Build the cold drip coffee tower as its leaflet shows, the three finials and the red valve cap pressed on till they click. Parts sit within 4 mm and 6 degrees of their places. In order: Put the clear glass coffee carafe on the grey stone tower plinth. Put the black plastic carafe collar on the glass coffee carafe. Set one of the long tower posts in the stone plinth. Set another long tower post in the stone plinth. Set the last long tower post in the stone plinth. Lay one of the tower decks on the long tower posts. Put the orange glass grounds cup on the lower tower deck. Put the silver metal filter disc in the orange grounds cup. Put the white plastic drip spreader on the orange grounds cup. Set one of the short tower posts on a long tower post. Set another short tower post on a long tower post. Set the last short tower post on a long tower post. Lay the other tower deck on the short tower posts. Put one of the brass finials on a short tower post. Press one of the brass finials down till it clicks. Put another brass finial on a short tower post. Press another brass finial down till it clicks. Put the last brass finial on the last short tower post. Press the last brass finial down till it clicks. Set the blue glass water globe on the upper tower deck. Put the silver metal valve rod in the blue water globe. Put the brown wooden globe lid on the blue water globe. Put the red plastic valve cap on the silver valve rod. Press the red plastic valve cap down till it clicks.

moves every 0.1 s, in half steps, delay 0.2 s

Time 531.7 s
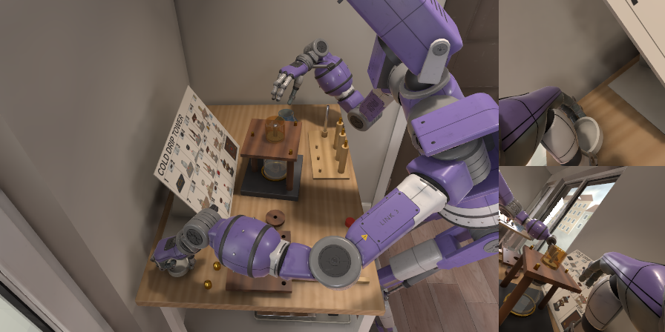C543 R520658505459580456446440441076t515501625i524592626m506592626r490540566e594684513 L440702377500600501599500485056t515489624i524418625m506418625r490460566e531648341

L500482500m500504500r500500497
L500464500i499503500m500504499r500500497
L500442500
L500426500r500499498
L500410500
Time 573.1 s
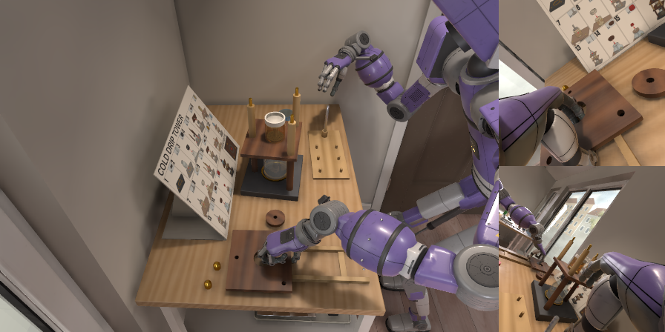C543 R559658515460580455447440441076t515501625i524592626m506592626r490540566e633684524 L509701378500600500600500493049t515486625i524422625m507422625r490460566e591642329

Li500510498r500500497
Lt502478496i500512498m500512497r500500497
L500490500
L500474500r500500497
L500452500r500499497
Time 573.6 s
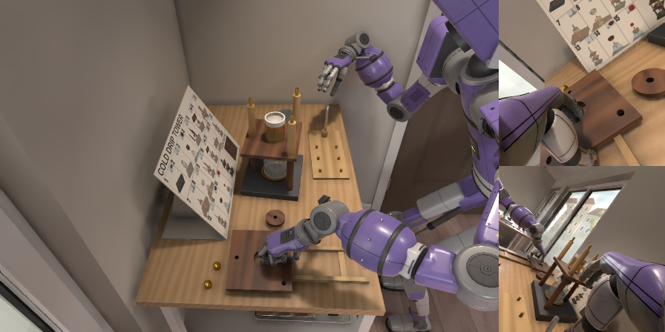C543 R559658515460580455447440441076t515501625i524592626m506592626r490540566e633684524 L509701378500600500600500493045t515484624i524424625m507423625r490460561e591642329

L501432502
L501416502e495464491
L498406501r500499498
L498396501
L501394502
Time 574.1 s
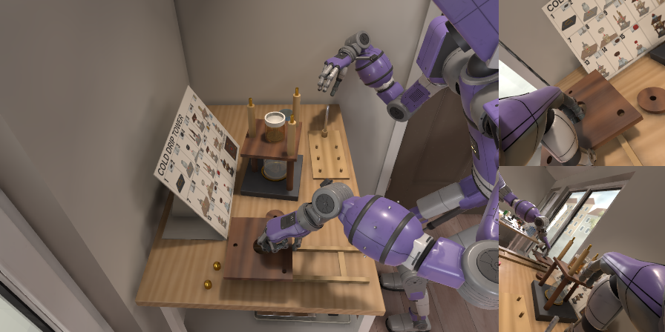C543 R559658515460580455447440441076t515501625i524592626m506592626r490540566e633684524 L509684378500600500600500493045t515484624i524424625m507424625r490459558e591636327

L500398506
L496404514
L491410528498502501500e466468520
L488416539
L486422552500502500500
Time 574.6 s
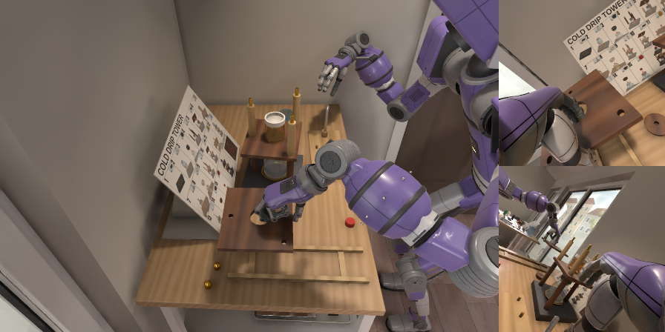C543 R559658515460580455447440441076t515501625i524592626m506592626r490540566e633684524 L508656380500600500600500492045t515484624i524424625m507424625r490458556e587628328

L483428563
L481434572501502502500
L479438579501504502500
L478438581
L479440579499504502500e457458569
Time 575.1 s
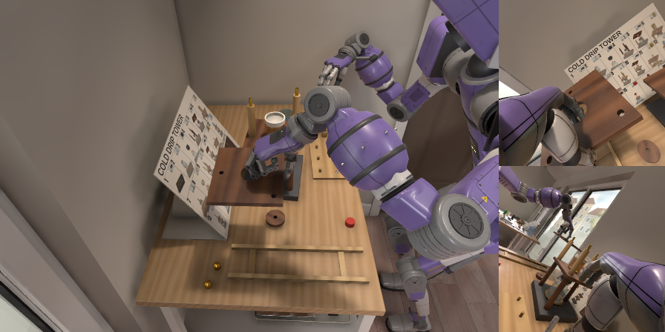C543 R559658515460580455447440441076t515501625i524592626m506592626r490540566e633684524 L504638395500600500600500491045t515484624i524424625m507424625r490458556e573620340

L486442581e464456569
L494452581501502502500e471464567
Re500500500 L504462580500504500500e477472563
L515470581501504502500e483476555
L526482582501504502500
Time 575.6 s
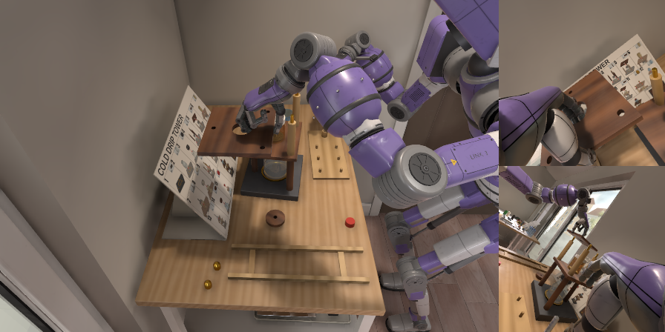C543 R559658515460580455447440441076t515501625i524592626m506592626r490540566e633683524 L500621419500600499599500487045t515484624i524424625m507424625r490458556e561610359

L537484583501504502500
L547498582501504502500
L555506582501504502500
L559510581502504499500
L554508572502504499500e495490541
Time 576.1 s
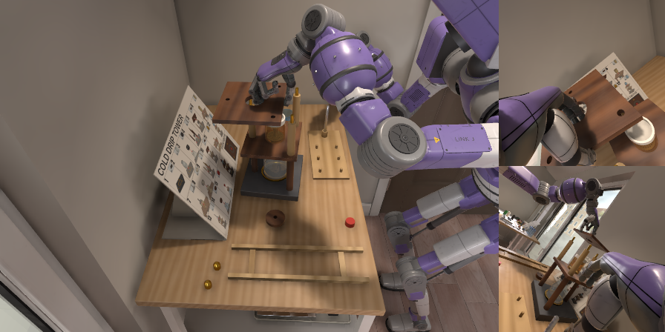C543 R559658515460580455447440441076t515501625i524592626m506592626r490540566e633684524 L509619442499600499599500483045t515484624i524424625m507424625r490458556e557605374

L544510558e501478531
L531514543501502502500e503478516
L517520524e503482503
L509526510500502500500e501492498
L502520501e500500494
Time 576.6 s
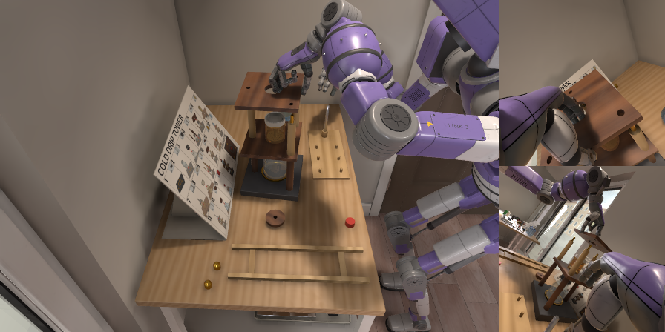C543 R559658515460580455447440441076t515501625i524592626m506592626r490540566e633684524 L521622458499600500598501481045t515484624i524424625m507424625r490458556e557602384

L500508500
hold
Lt503478495m498511497r500499499
hold
L499502498
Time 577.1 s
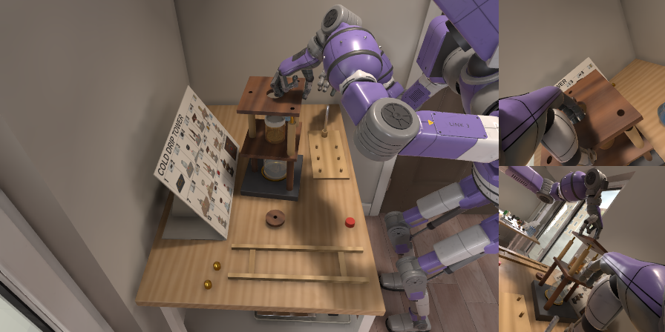C543 R559658515460580455447440441076t515501625i524592626m506592626r490540566e633684524 L522626459500600499598500480045t515484624i524424625m507424625r490458556e557602383

L499506496499498504500
L497512497
L499518498
L500520500
L500522500
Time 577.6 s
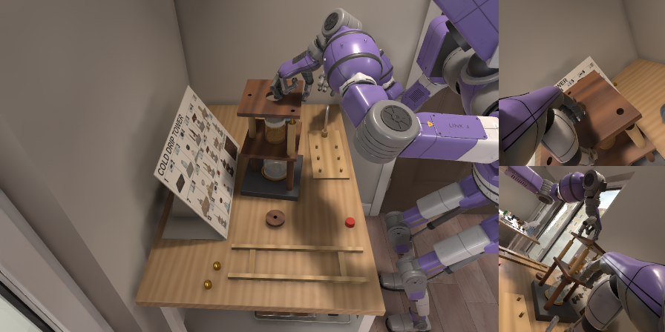C543 R559658515460580455447440441076t515501625i524592626m506592626r490540566e633684524 L522628459498600499598502481045t516483624i524424625m506424625r490457555e557602383

L500524500
L500524500t500478496
L500526500
hold
Lt501484496i500510498m500509498
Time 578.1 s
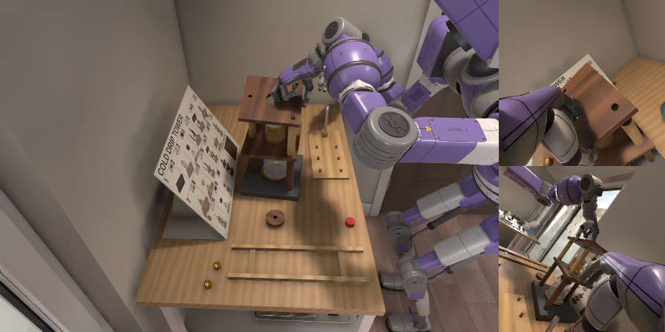C543 R559658515460580455447440441076t515501625i524592626m506592626r490540566e633684524 L522633459498600499598502481039t516481624i523427625m506426624r490457555e556605382

L502498499i499511498m500507499
Lt500489498
hold
Lt500488497m500504500
L500494500t501486497i500508499m500503500
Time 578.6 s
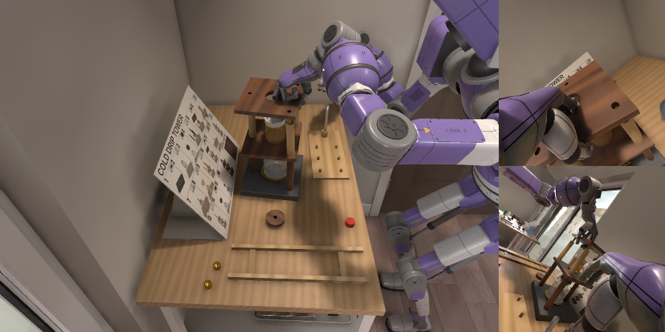C543 R559658515460580455447440441076t515501625i524592626m506592626r490540566e633684524 L522634459498600499598502481023t516471622i523432624m506435623r490457555e556607381

L500488500499498498500
L502490501
L502494501500496500500
L502496499500494500500
L501498498500494500500
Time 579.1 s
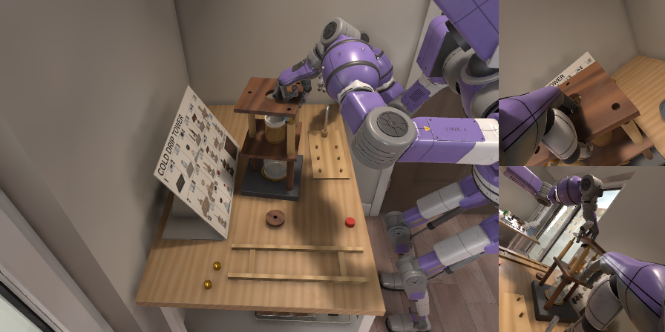C543 R559658515460580455447440441076t515501625i524592626m506592626r490540566e633684524 L522633459499600499598501482023t515471623i524431625m506434624r490457555e556606382

L502498499500494500500
L502498499501496502500
hold
Lt502487497i499510498
hold
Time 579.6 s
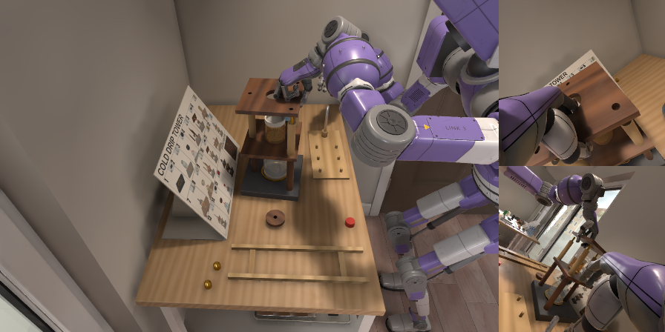C543 R559658515460580455447440441076t515501625i524592626m506592626r490540566e633684524 L522633458499600499599501487023t515471623i524431625m506434624r490457555e556605383

hold
hold
hold
hold
L498498501502498499500
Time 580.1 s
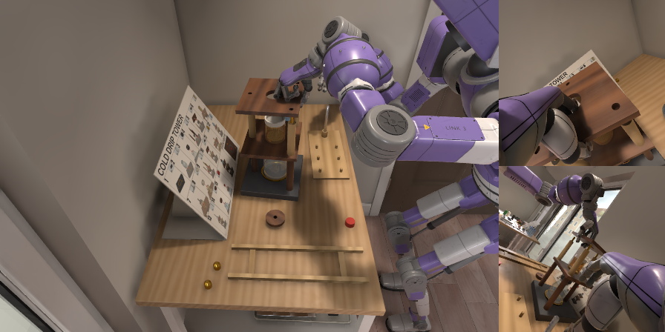C543 R559658515460580455447440441076t515501625i524592626m506592626r490540566e633684524 L522633458499600499599501487023t515471623i524431625m506434624r490457555e556605383

L499498502501496498500
L501498502501496498500
L501498502502498499500
L500498500502498499500
hold
hold
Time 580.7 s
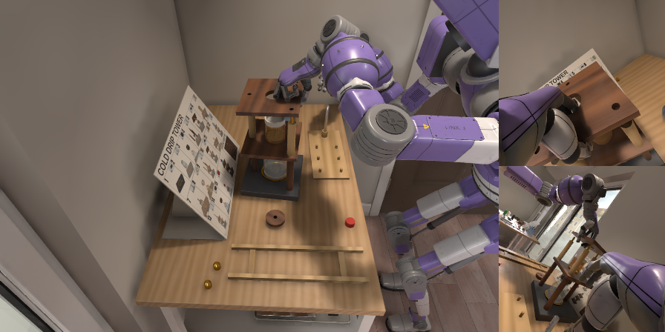C543 R559658515460580455447440441076t515501625i524592626m506592626r490540566e633684524 L522633459501600500599499490023t515471623i524431625m506435624r490457555e556605384

L500502500501502502500
L500504500
L500504500
L500504500
L502504499
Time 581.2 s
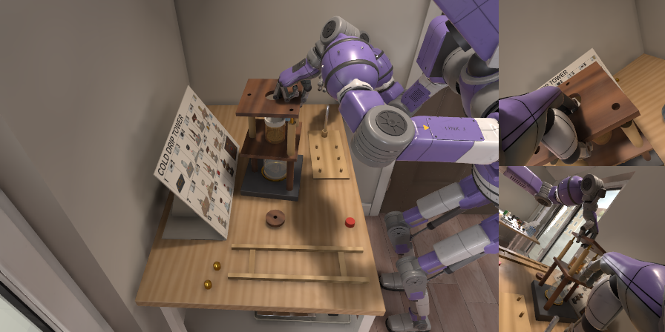C543 R559658515460580455447440441076t515501625i524592626m506592626r490540566e633684524 L522633459501600501599499489023t515471623i524431625m506435624r490457555e556606383

L504502499
hold
hold
hold
hold
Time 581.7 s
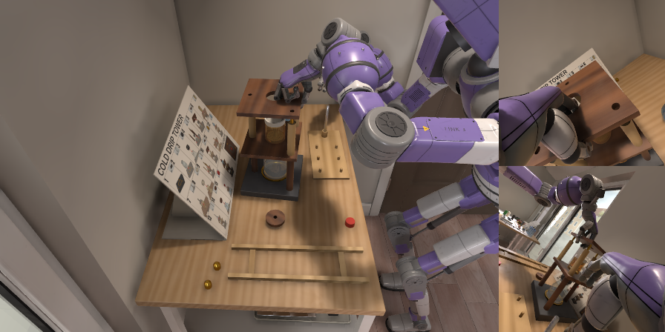C543 R559658515460580455447440441076t515501625i524592626m506592626r490540566e633684524 L523634459501600501599500489023t515471623i524432625m506435624r490457555e556606383

L500496500
L500492500
hold
hold
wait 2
L502502501
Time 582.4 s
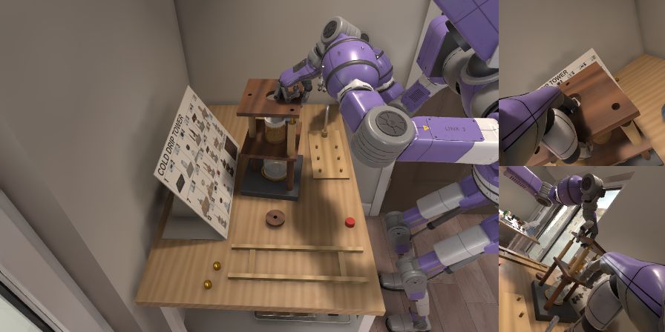C543 R559658515460580455447440441076t515501625i524592626m506592626r490540566e633684524 L522633459501600501599499490023t515471623i524431625m506435624r490457555e556606383

L502506501
L500508500
L500508500
L500504500
hold
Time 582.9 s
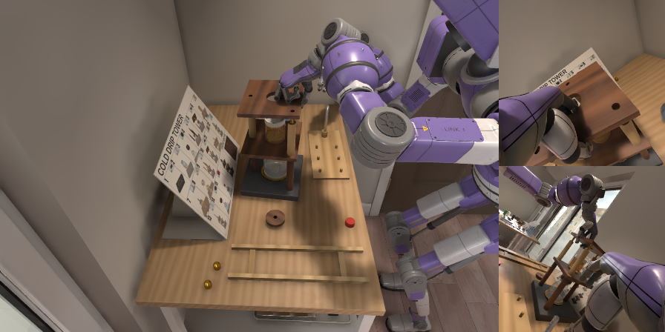C543 R559658515460580455447440441076t515501625i524592626m506592626r490540566e633684524 L523634459501600501599499489023t515471623i524431625m506435624r490457555e556607383

hold
L500506500
L500512500501500504500
L499516498e500500494
L499516498499500504500e500502494
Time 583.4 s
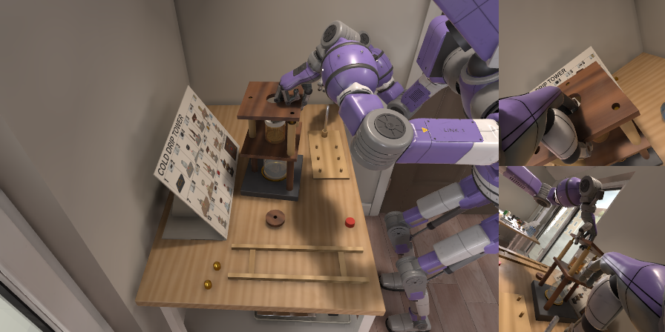C543 R559658515460580455447440441076t515501625i524592626m506592626r490540566e633684524 L523636459501600501599499489023t515471623i524431625m506435624r490457555e556607383

L500514500e499508498
L500514500501500504500e499508498
L500508500
hold
hold
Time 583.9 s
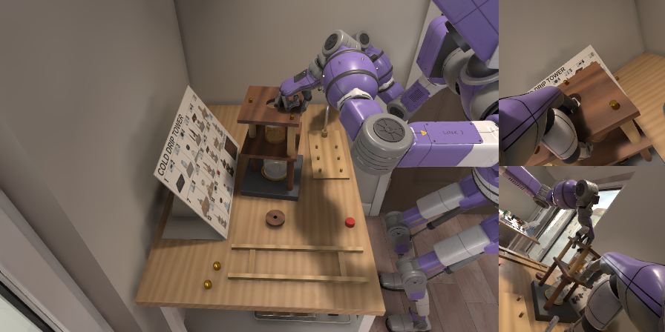C543 R559658515460580455447440441076t515501625i524592626m506592626r490540566e633684524 L522640459497600501599503490023t515471623i524432625m506435624r490457555e556609382

L500502500t502491498i499508498m499503499
Lt501497500i500503500m500501500
Lt500501500i500499500m500499500
Lt500501500m500498500
Lt500501500i500498500m500498500
Lt500502500i500498500m500498500
Lt500506500i500494500m500493500r500501502
Lt500515500i500487500m500484500r500501504
Lt500516501i500486500m500483501r500504507
Lt500512501i500491500r500502509
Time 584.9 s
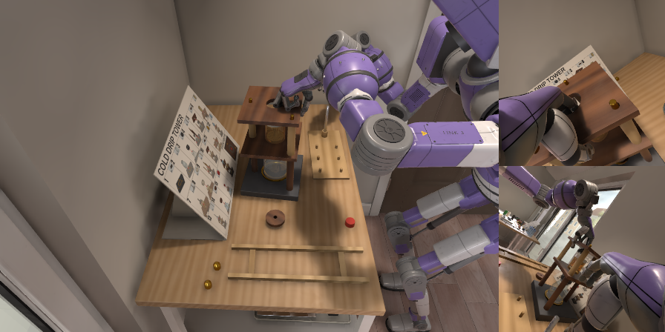C543 R559658515460580455447440441076t515501625i524592626m506592626r490540566e633684524 L522640459497600501599503489036t515477623i524425625m507428624r490458556e556609382

Lr500501508
L498504501499500498500r500500507
Lt500501500r500499507
Lr500498505
Lr500498504
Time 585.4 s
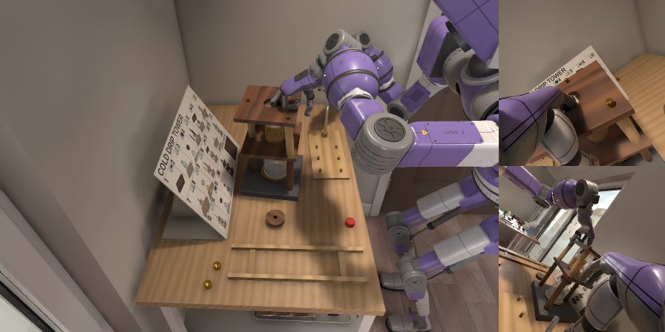C543 R559658515460580455447440441076t515501625i524592626m506592626r490540566e633684524 L522640459497600501599503490064t515492624i524414625m507413625r490461567e556609382

L499504498
L500502500
L498498501i500500501r499499502
L498494501r499499501
L500490500
